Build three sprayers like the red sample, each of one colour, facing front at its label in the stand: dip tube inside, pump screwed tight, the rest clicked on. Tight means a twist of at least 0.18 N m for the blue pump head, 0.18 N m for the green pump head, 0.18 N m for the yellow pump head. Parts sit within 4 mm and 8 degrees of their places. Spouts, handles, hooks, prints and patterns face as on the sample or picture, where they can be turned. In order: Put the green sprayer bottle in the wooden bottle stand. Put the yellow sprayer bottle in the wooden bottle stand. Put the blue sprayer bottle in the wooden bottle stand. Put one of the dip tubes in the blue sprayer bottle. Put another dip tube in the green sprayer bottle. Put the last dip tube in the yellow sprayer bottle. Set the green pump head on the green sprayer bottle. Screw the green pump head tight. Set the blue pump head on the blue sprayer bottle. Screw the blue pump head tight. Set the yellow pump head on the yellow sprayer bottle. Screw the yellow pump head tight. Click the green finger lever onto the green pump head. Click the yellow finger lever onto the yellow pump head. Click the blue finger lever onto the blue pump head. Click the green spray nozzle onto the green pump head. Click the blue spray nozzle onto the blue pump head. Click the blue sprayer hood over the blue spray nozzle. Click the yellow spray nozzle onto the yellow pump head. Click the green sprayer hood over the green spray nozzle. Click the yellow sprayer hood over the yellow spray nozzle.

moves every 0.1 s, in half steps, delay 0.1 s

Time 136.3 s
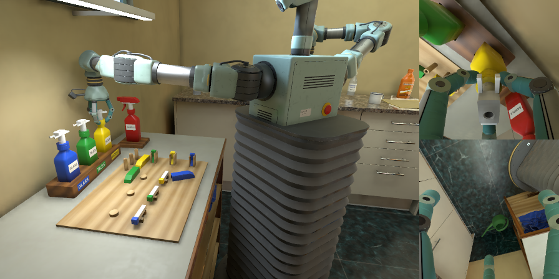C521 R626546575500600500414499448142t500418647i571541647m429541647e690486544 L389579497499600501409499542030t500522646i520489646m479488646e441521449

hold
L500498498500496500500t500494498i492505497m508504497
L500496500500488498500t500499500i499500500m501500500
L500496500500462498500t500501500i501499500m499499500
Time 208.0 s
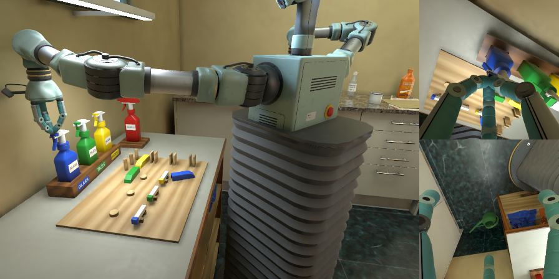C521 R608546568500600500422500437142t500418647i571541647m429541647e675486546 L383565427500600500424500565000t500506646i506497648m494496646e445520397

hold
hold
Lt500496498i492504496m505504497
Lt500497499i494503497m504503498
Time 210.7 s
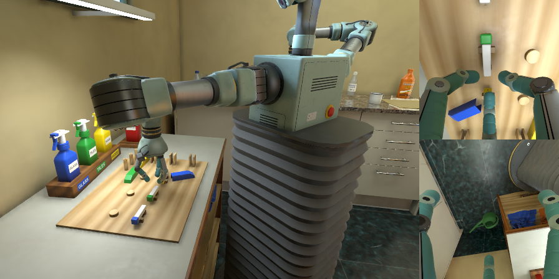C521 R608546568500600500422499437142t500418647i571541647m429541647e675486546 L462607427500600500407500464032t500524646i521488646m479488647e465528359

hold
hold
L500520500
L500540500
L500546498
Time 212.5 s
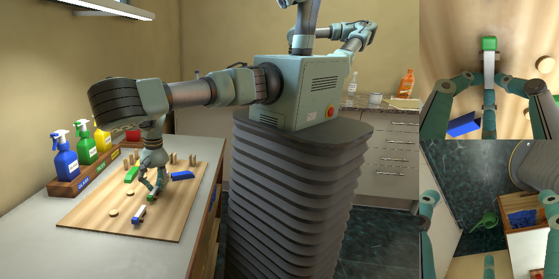C521 R608546568500600500422499437142t500418647i571541647m429541647e675486546 L462615427500600500407500463015t500516647i514492647m487493647e463529362

Lt500499499i498501499m501501499
Lt500493497i491505495m507504496
Lt500487494i485509491m513508491
Lt500485492i481512488m517510489
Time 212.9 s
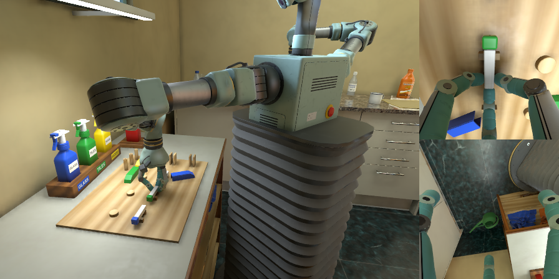C521 R608546568500600500422499437142t500418647i571541647m429541647e675486546 L462615427500600500407500463013t500515646i513492647m489494646e463529362

L498480500t500486493
L492448503i483512489m516509490
L470422516
L441418533498500500500
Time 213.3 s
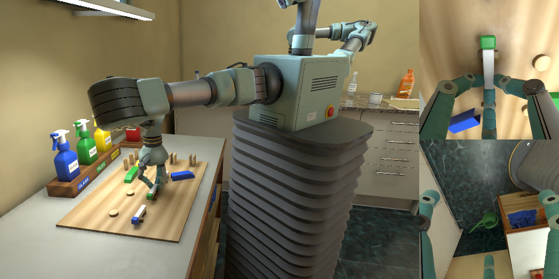C521 R608546568500600500422500437142t500418647i571541647m429541647e675486546 L461612427500600500407500463010t500514646i512492646m490495645e463528361

L417422548
L405426555496500500500
L400426556
L400426556498500502500
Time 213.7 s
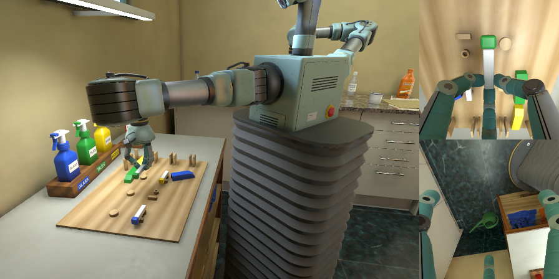C521 R608546568500600500422499437142t500418647i571541647m429541647e675486546 L447597435500600499407500463010t500514646i512492646m491495645e459528367

Re498500502 L400424556498500502500i484513489m515508491e456488577
L402426556e457480583
L400424556498500502500
L400426556
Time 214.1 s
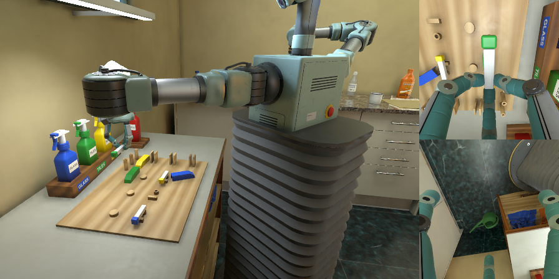C521 R608546568500600500422500437142t500418647i571541647m429541647e675486546 L428583446501600498407500463010t500514646i512493646m491495645e450527380

L400426556498500504500
L400426556498498504500
L403428552
L409430549498500502500
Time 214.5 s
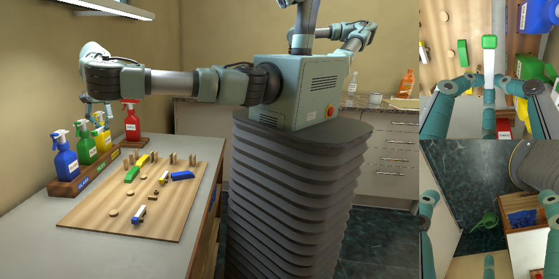C521 R608546568500600500422500437142t500418647i571541647m429541647e675486546 L406568458500600496407499463010t500514646i512493646m491495645e443518404

L427442539
L446456530498500502500
L468474516
hold
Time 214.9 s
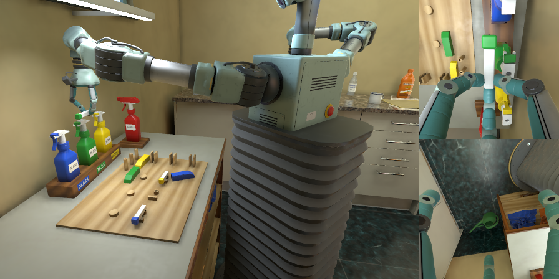C521 R608546568500600500422500437142t500418647i571541647m429541647e675486546 L394559465500600495407498463010t500514646i512493646m491495645e442512418

Li484514489
L502498496500500502500
hold
hold
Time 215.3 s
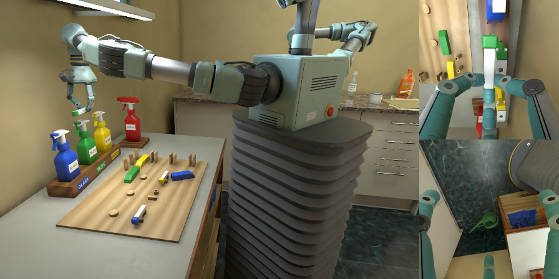C521 R608546568500600500422500437142t500418647i571541647m429541647e675486546 L392558466500600495407498463010t500514646i512493646m491495645e443511421

L488510502500498500500t500483491i481515486m517510489
L477520505500496500500t500478487i475518481m522512484
L473528505502496500500i475518480m522513484
L477528503502496502500m522513483
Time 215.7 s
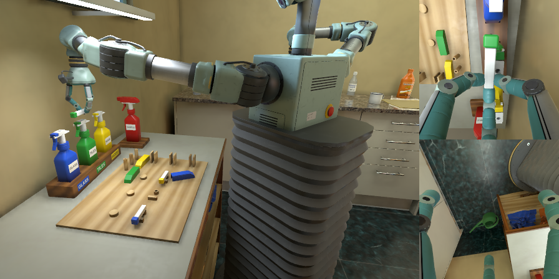C521 R608546568500600500422499437142t500418647i571541647m429541647e675486546 L389560466500600495408498462009t500514646i512494646m492495645e443512424

L486526500
L496522500
L502518498
L502520498500502500500
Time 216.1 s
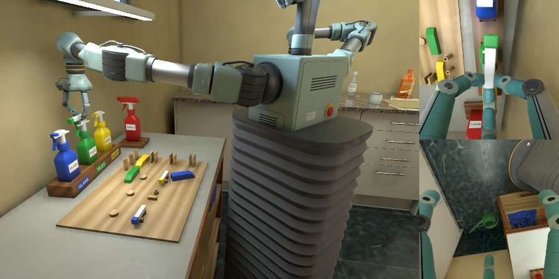C521 R608546568500600500422500437142t500418647i571541647m429541647e675486546 L386565467499600495408497460009t500514646i512494646m492495645e442515427

L502526498
L500532498t501478487i475519480m521513485
L500530498500502498500t500479488i473515481m523513482
L499522496
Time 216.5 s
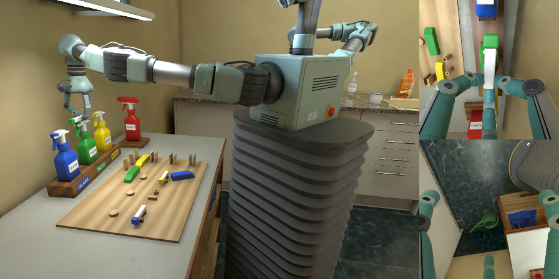C521 R608546568499600500422499437142t500418647i571541647m429541647e675486546 L386567467498600496408497461008t500514646i512494645m492496644e442516427

L499510496500500498500i473514481
L497498496498496500500
L498496498m523513482
L500498496500498500500
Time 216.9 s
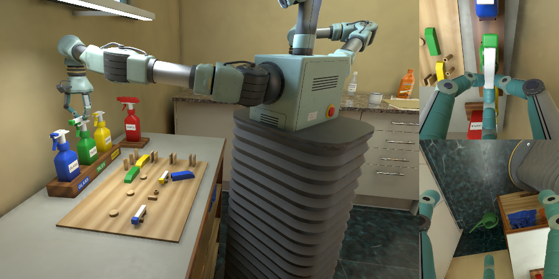C521 R608546568499600500422499437142t500418647i571541647m429541647e675486546 L386567467499600495408497461008t500514645i512494645m492496644e442516428

hold
hold
L502498496
hold
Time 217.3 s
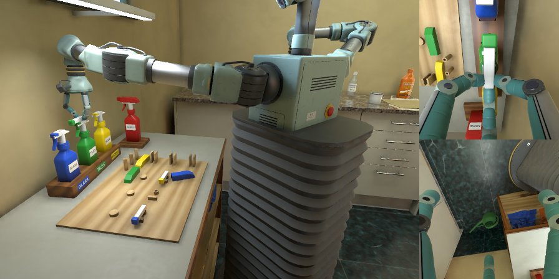C521 R608546568499600500422499437142t500418647i571541647m429541647e675486546 L386566467499600495408497460008t500514645i512493645m492496644e442516427

hold
hold
L504496499t500486492i482511488m516509489
Lt500497499i495503498m504502498
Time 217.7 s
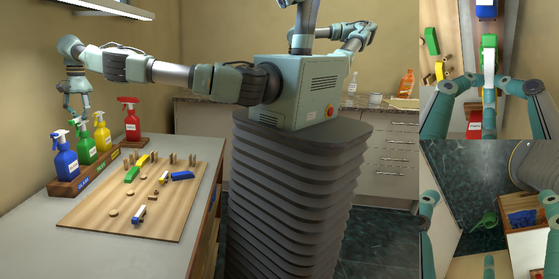C521 R608546568500600500422499437142t500418647i571541647m429541647e675486546 L386566467499600495408497460008t500514645i512493645m492496644e442516427

L502494498t500501500i501500500m499500500
L504488497t500502500i501499500m498499500
L513464490t500503499i502499499m498499499
L527444479t500505500i504498500m494496500
